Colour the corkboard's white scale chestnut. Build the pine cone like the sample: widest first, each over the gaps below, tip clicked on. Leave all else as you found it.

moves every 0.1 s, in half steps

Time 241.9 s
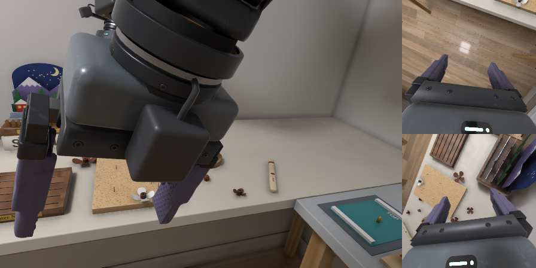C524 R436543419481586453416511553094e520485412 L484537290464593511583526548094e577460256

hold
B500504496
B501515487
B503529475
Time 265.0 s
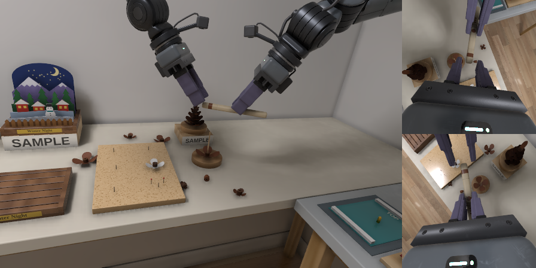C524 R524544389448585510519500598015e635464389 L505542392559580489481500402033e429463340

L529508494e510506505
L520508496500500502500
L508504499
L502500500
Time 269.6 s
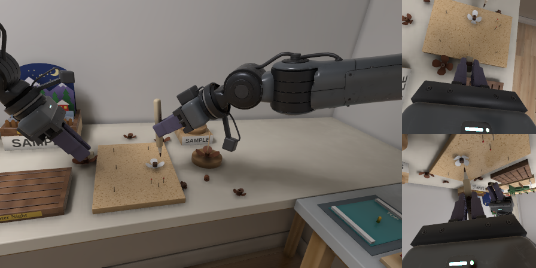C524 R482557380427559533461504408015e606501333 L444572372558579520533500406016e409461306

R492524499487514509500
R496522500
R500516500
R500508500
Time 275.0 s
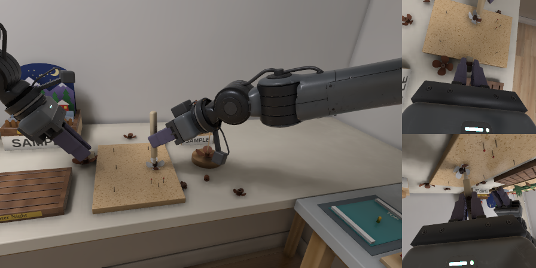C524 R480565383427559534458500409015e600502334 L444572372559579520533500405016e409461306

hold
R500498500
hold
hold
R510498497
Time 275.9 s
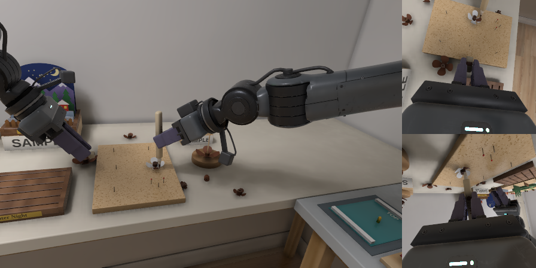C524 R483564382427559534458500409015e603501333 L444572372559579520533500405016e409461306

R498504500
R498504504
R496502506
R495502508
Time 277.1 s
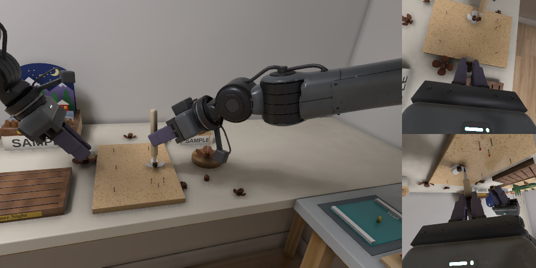C524 R480563381427559534458500409015e601502333 L444572372558579520533500405016e409461306

R496508494
R500508498
R500506500
R498502504
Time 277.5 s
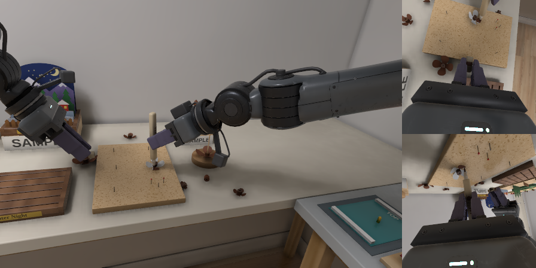C524 R480565381427559534458500409015e600502332 L444572372559579520533500405016e409461306

R497502508
R497502510
R499500508
R500500506
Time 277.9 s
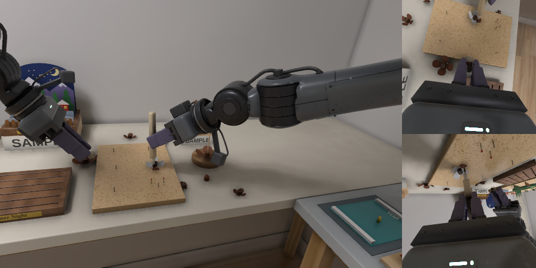C524 R479565382427559534458500409015e599502333 L444572372559579520533500405016e409461306

R500500504
R500494502
R502488500
R502484500
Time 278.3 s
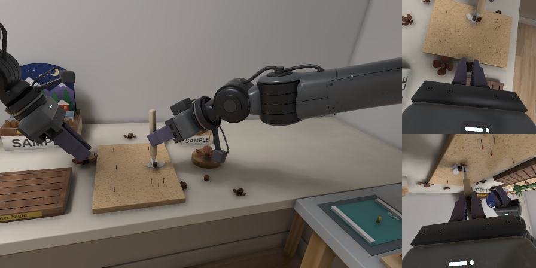C524 R479563382427559534458500409015e600502333 L444572372559579520533500405016e409461306

R504482502
R511488509
R519496518
R520502520
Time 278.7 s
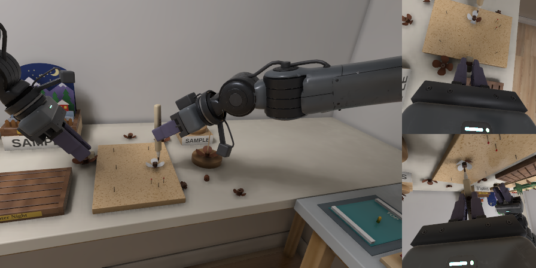C524 R482561384427559534458500409015e602501334 L444572372559579520533500405016e409461306

R517500515500500502500
R509500509
hold
R500500500
hold
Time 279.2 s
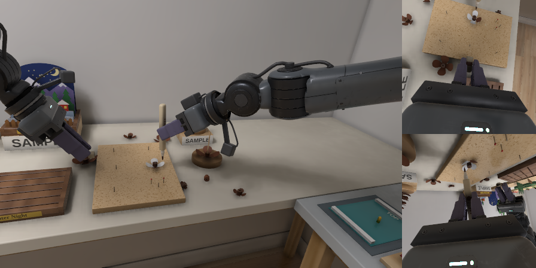C524 R484561387427559534458500409015e604501335 L444572372559579520533500405016e409461306

hold
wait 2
R502506500
R504512498
R504514500
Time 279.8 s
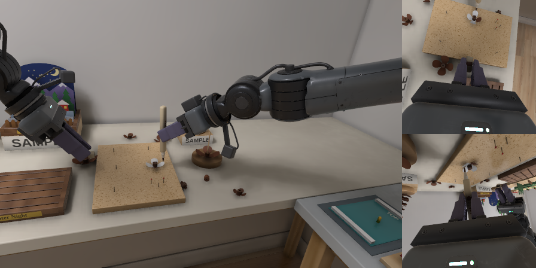C524 R484562387427559534458500409015e604501335 L444572372559579520533500405016e409461306

R502514500
R502508500
R500506500
R494504498
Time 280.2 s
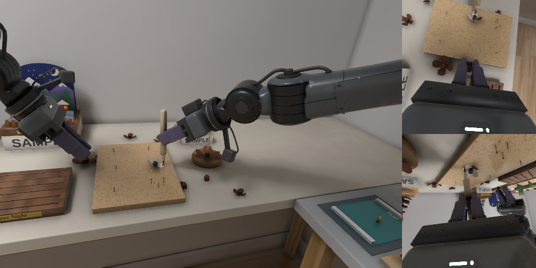C524 R484565387426559534458500409015e604501335 L444572372559579520533500405016e409461306

R488504495
R486502495
R488500495
hold
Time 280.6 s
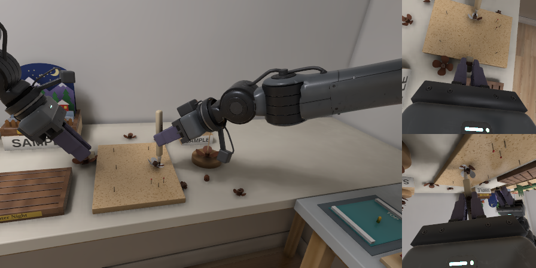C524 R482565385427559534458500409015e601501335 L444572372559579520533500405016e409461306

hold
R500496500
R502490502
R507490507
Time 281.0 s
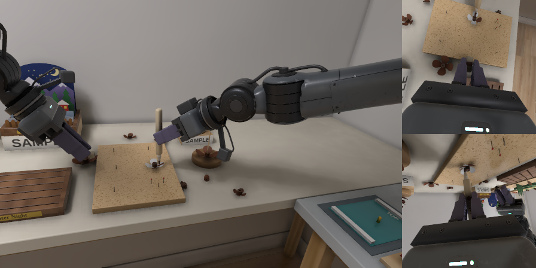C524 R482564386427559534458500409015e602501334 L444572372559579520533500405016e409461306

R513492509
R511500507
R504508502
R500510500
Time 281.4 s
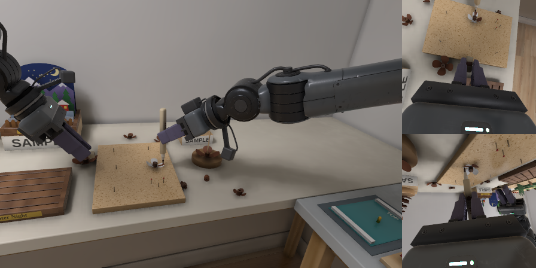C524 R484564387427559534458500409015e603501335 L444572372559579520533500405016e409461306

R498506500
R496504500
R492504497
R488502495
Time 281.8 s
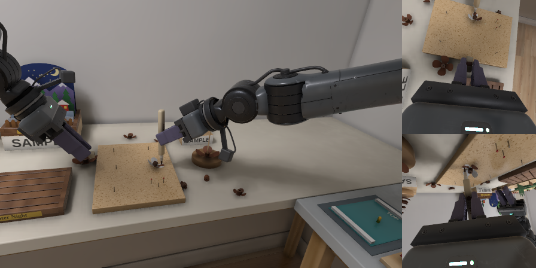C524 R483565387427559534458500409015e602501335 L444572372559579520533500405016e409461306

R488502495
R492500497
hold
R500496500
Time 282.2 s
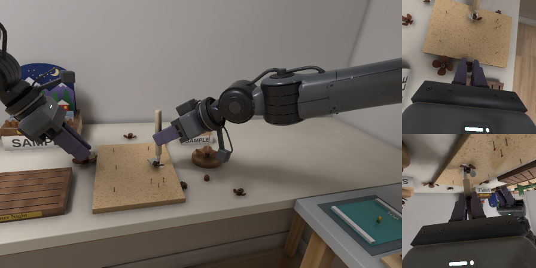C524 R482565386427559534458500409015e601501335 L444572372559579520533500405016e409461306

R502490498
R512490497
R518492495
R514500495
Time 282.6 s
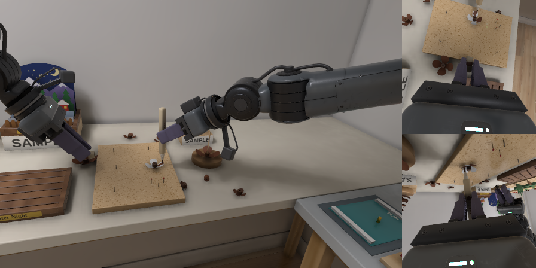C524 R484563385427559534458500409015e604501334 L444572372559579520533500405016e409461306

R504508498
R500510500
R498506500
R496504500
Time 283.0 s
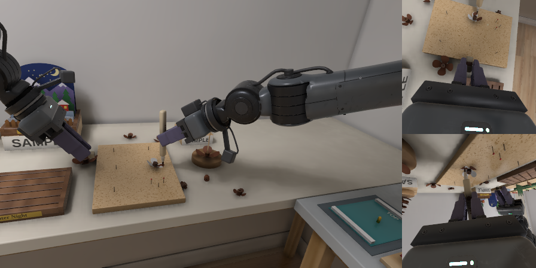C524 R484565385427559534458500409015e604501334 L444572372559579520533500405016e409461306

R490504497
R488502497
R490502497
R492500499
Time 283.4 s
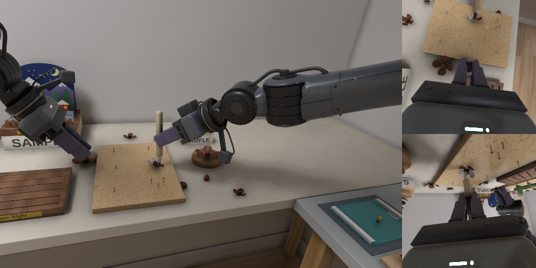C524 R482565385427559534458500409015e602501334 L444572372559579520533500405016e409461306

hold
R498496500
R502492500
R502492500
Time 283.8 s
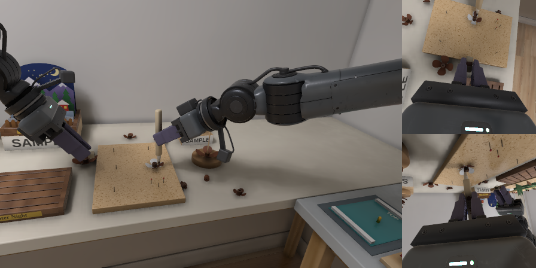C524 R482564385427559534458500409015e602501334 L444572372559579520533500405016e409461306

hold
hold
hold
R505498510
R508496521
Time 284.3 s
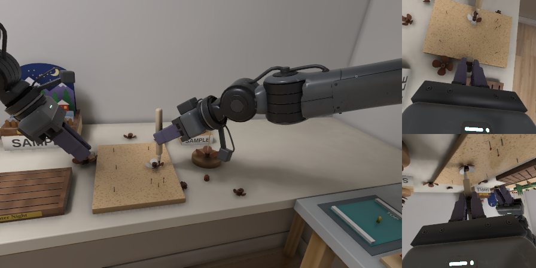C524 R482564385427559534458500409015e602501334 L444572372559579520533500405016e409461306

R507500517
R504506506
R500510500
hold
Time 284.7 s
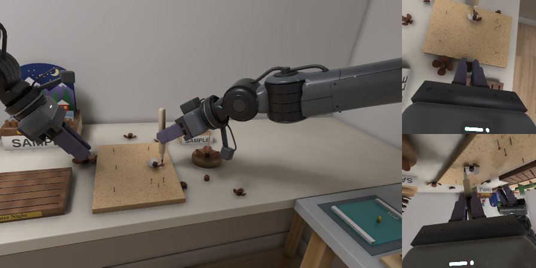C524 R484564388427559534458500409015e602501335 L444572372559579520533500405016e409461306

R496502498
R492502495
R492502495
R492502495
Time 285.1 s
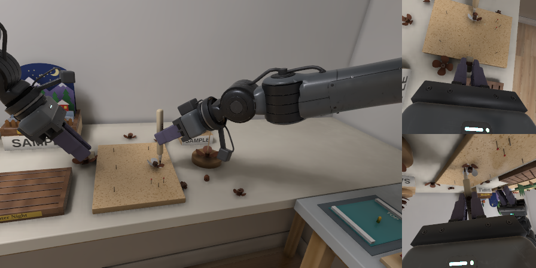C524 R482565387427559534458500409015e601501335 L444572372559579520533500405016e409461306

hold
R498500498
R500496500
R502490498
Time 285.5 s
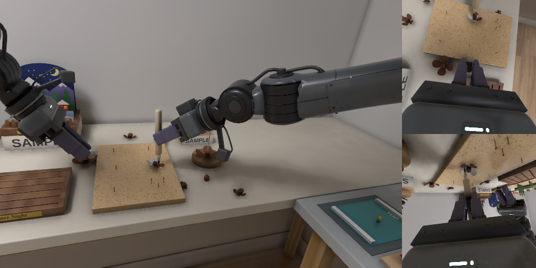C524 R482565387427559534458500409015e601501335 L444572372559579520533500405016e409461306

R511490491
R517494485
R513502489
R504506496
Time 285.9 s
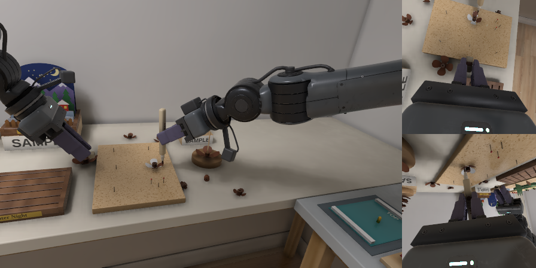C524 R484564385427559534458500409015e604501333 L444572372559579520533500405016e409461306

R500508500
R500506500
R496504500
R492504499
